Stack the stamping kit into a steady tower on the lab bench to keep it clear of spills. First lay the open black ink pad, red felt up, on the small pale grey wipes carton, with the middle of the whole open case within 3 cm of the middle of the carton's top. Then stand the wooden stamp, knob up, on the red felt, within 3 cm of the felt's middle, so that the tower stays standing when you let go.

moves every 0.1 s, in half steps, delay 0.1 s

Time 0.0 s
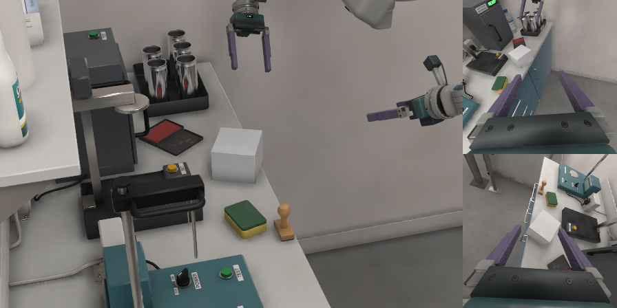C532 R507711691506566425408474470080e556668751 L577701617446550567580506560080e650665615

hold
R482506505501508498500
R457512511504518495500
R435518517507528491500
R426522521507534490500
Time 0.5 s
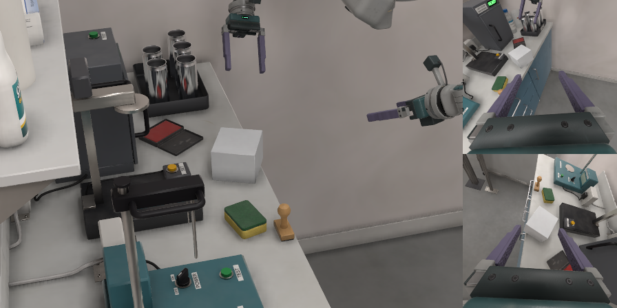C532 R501712692502567425405477477080e554668751 L577701617446550567580506560080e650665615

R423524522507538490500
R423526522509538490500
R423526522509538490500
R423524524507538490500
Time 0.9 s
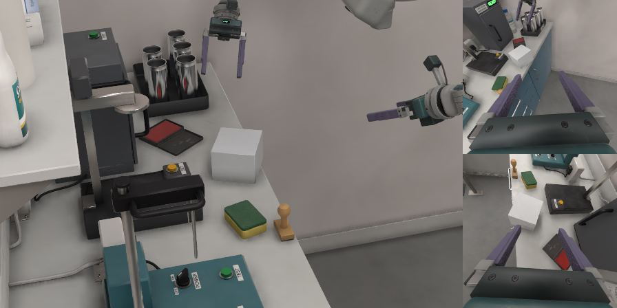C532 R485717697489571430401486502080e547670749 L577701617446550567580506560080e650665615

R423524524508538488500
R423526524509538490500
R423526522509538490500
R425526524509538490500
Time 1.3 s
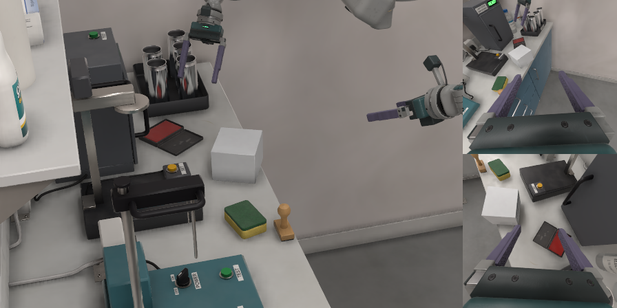C532 R469723701477576439404493527080e539672746 L577701617446550567580506560080e650665615

R425526524509538490500
R426528525509538490500
R429528524507536490500
R433530523507534490500
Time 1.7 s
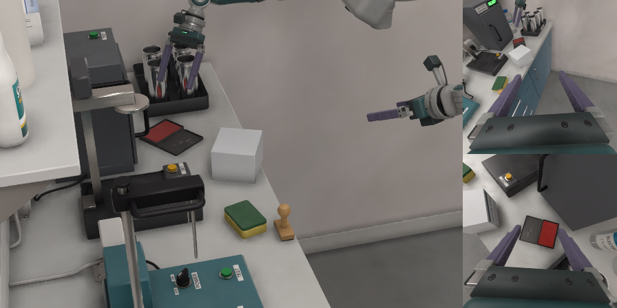C532 R453728706469581450414498552080e528672741 L577701617446550567580506560080e650665615

R451524517506524493500
R477512508505512497500
hold
hold
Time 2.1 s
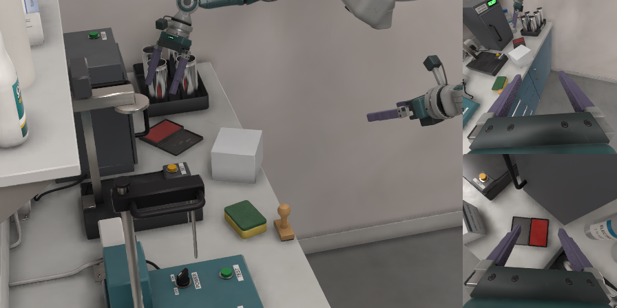C532 R445732709466584458423501563080e520671737 L577701617446550567580506560080e650665615

hold
hold
R500502500 L500502500
R500510500e502510501 L500510500e500510500
R500524500e501526502 L500526500e500526500
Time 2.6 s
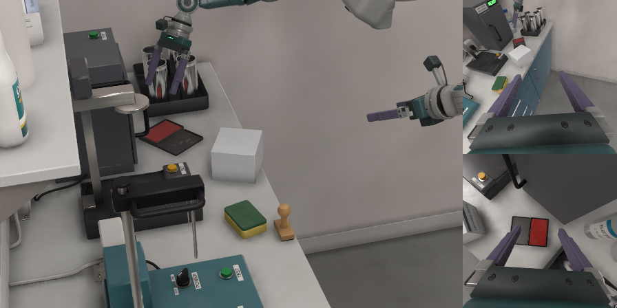C532 R445732709466584458423500563080e520671737 L577701617446550567580506560080e650665615

R502542501e502540501 L500540500e500540500
R500552500e499544498 L500552500e498546501
R500554500e497546495 L500554500e498546501
R499548502e499544498 L500550500e499546502
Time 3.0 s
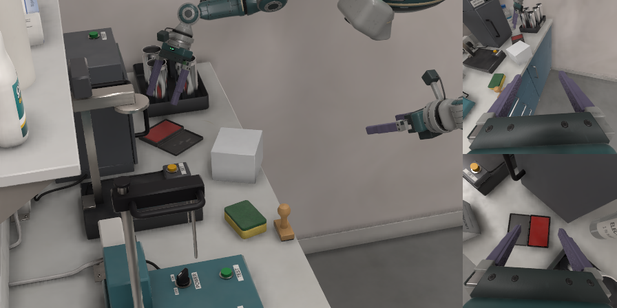C532 R445742709466584458423500563080e520678736 L577711617446550568580506560080e649672615

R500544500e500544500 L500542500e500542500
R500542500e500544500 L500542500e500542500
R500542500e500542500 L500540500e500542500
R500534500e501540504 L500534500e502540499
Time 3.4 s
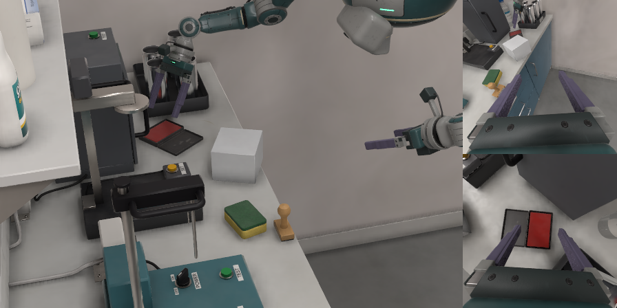C532 R445751709466584458423500563080e520687736 L577720617446550567580506560080e649682615

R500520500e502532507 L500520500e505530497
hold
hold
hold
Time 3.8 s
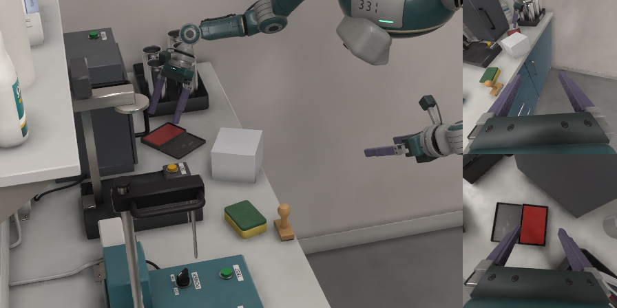C532 R445754709466584458423500563080e520693737 L577723617446550567580506560080e650688615

hold
hold
R509486482497506503500
R523470463493512509500
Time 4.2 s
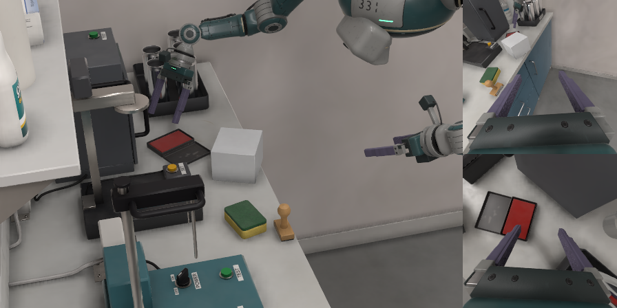C532 R445754709465584458423500564080e520693737 L577723617446550567580506560080e650688615

R534472445491516510500
R538484440489520511500
R526510453489518509500
R513532475490514507500
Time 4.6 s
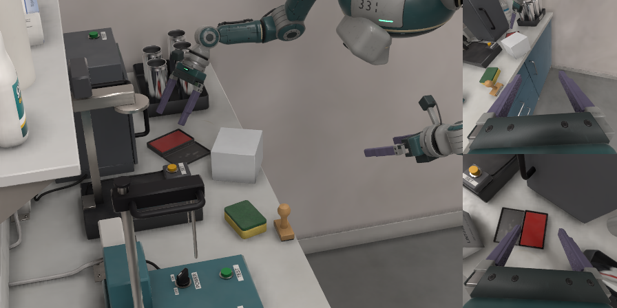C532 R452750698454578458432499573080e532699737 L577724617446550567580506560080e650688615

R503528490
R503514497498502501500
hold
hold
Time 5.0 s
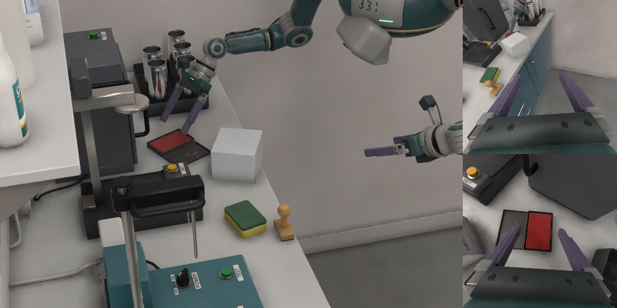C532 R453754696450575457435500576080e537702733 L577724617446550567580506560080e650688615

R495516495
R491532489
R489540489
R490536491
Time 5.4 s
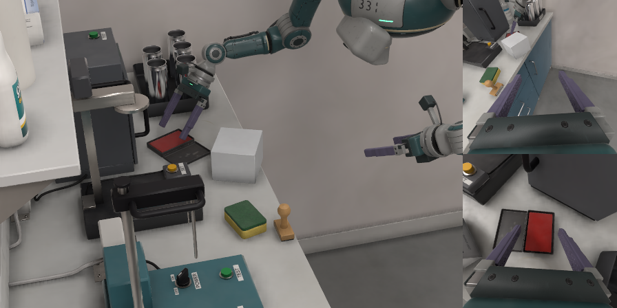C532 R452758694450575457435500576080e535702731 L577724617446550567580506560080e650688615

R491528493
R493518496499502502500
R496510499
hold
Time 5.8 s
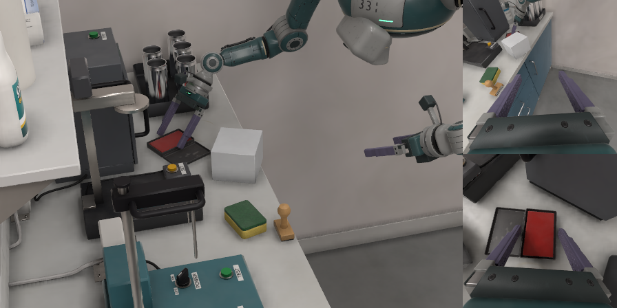C532 R450764693450575457435500576080e533703728 L577724617446550567580506560080e650688615

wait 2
R502500501501500498460
R500500500501500498460
R500500500500500500460
hold
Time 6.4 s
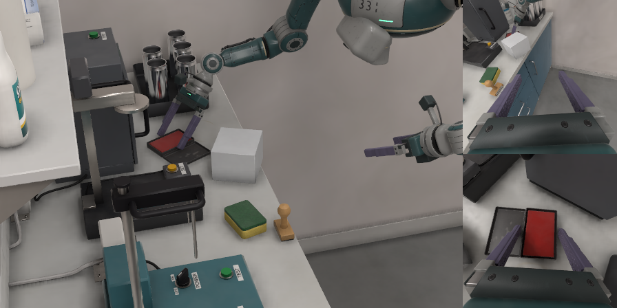C532 R450764693450575458435500576080e533703728 L577724617446550567580506560080e650688615

hold
R500500500500500500490
R500486500500498500490
R501460498500492500490
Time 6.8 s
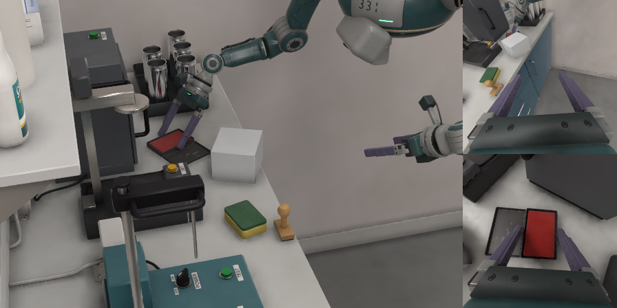C532 R450764693450575457435500576075e533703728 L577724617446550567580506560080e650688615

R499428498500484500500
R501406498500474500500
R513398489500468500500e482470549
R532404474500466500500e489472545
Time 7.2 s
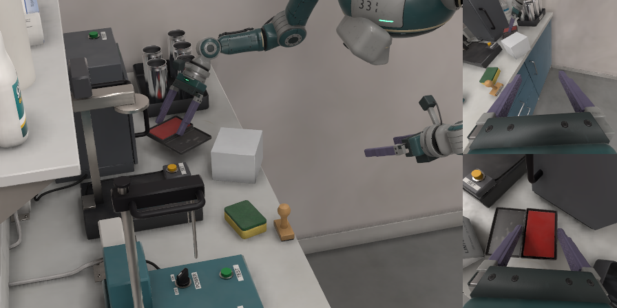C532 R450751693455575453428500569075e532700733 L577724617446550567580506560080e650688615

R556422456500464500500
R575452440498464499500
R588478429498464499500
R596494425498464499500
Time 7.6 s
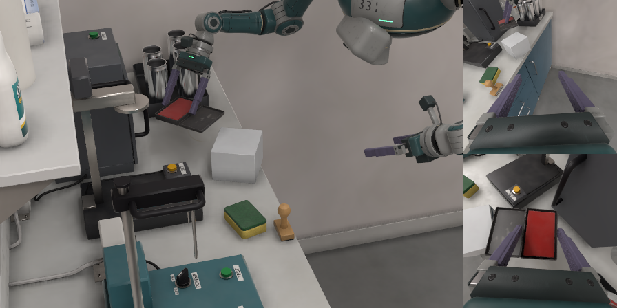C532 R461735685467576444413499550075e531697740 L577724617446550567580506560080e650688615

R593502429498464499500
R590508432499466498500
R579514441499470498500
R563518453498476499500
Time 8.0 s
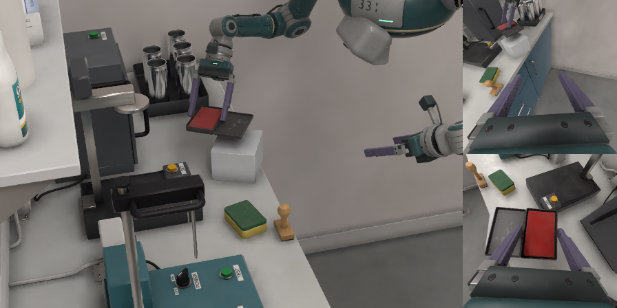C532 R480735670482575437404499527075e536698739 L577724617446550567580506560080e650688615

R540514470498486499500e505502497
R519508485500494500500
hold
hold
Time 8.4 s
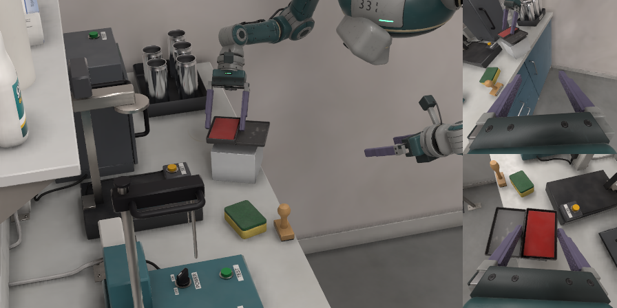C532 R489738664489575435401500516075e537699738 L577724617446550567580506560080e650688615

hold
R498512499499500498500
R498524499
R500526500
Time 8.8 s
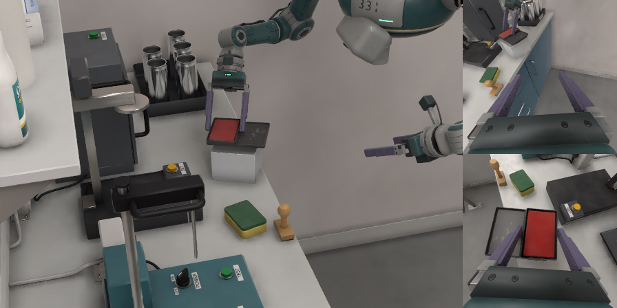C532 R489740663490575435401501516075e537699738 L577724617446550567580506560080e650688615

R500520500
R499510502
hold
hold
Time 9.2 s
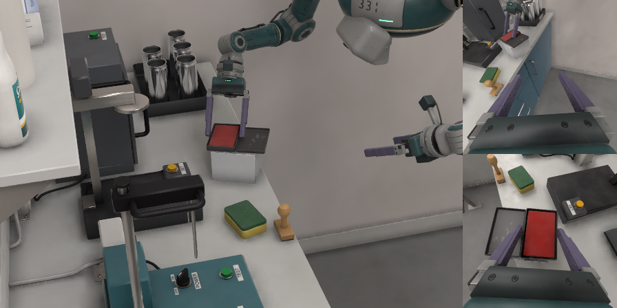C532 R489743664490575435401500516075e538700738 L577724617446550567580506560080e650688615

R500502500
R500502500500500500510
hold
hold
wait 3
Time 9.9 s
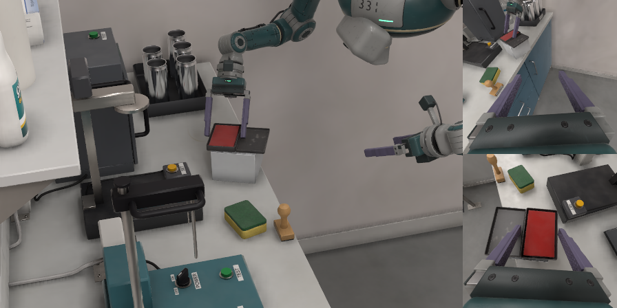C532 R489743664490575435401500516080e538700738 L577724617446550567580506560080e650688615

R500496500
R500476500
R503456497500498500500
R511456474500494500500
R525470447500488500500
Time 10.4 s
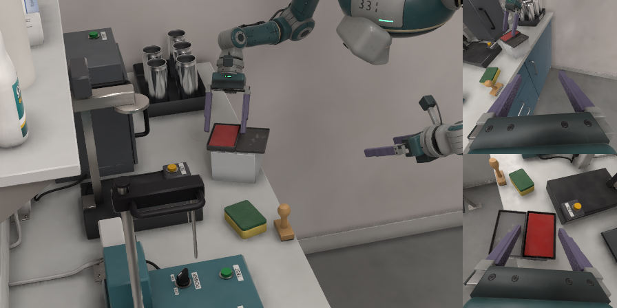C532 R489739663490575435401500515080e537699738 L577724617446550567580506560080e650688615

R540486418498480499500
R547498405498476499500
R552504396498474499500
R554508397500474500500
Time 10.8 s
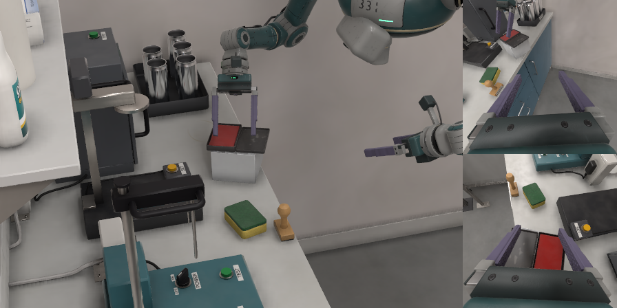C532 R496735649498575434400500503080e532702730 L577724617446550567580506560080e650688615

R555512395500474500500
R554514397498474499500
R554516397498474499500
R554516397498474499500
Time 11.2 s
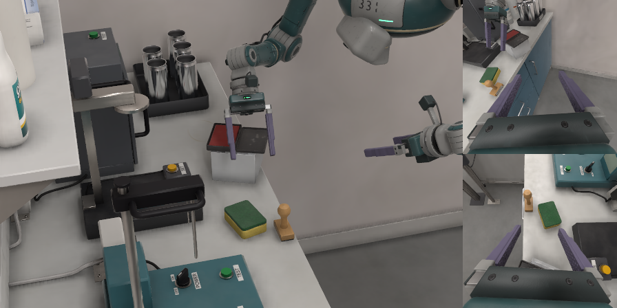C532 R507737627511575434401500484080e528704714 L577724617446550567580506560080e650688615

R551518400499476502500
R549520408500476500500
R541520422498480499500
R531518442498486499500
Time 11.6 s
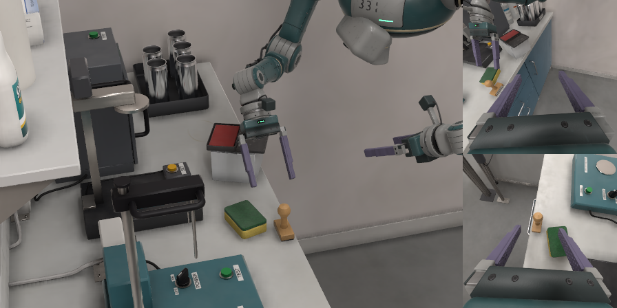C532 R518741607522575437406500467080e527702695 L577724617446550567580506560080e650688615

R517512468
hold
hold
hold
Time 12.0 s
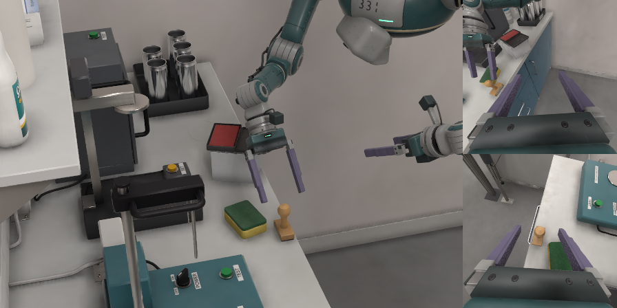C532 R522743599526574438408500461080e528700687 L577724617446550567580506560080e650688615

R503514497500500500466
R505528491
R506538487
R505538489
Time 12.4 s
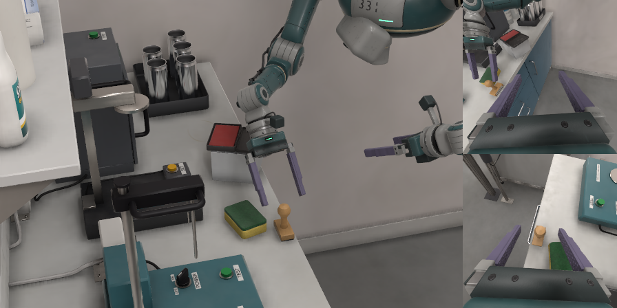C532 R523746598526574438408500461079e528700686 L577724617446550567580506560080e650688615

R505532491
R504524493
R501512496
hold
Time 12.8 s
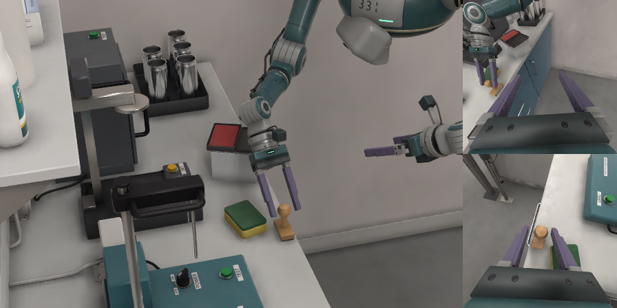C532 R524753596526574438408500461046e529699683 L577724617446550567580506560080e650688615

R498500499
hold
hold
R500500500499500502460
R500500500500500500460
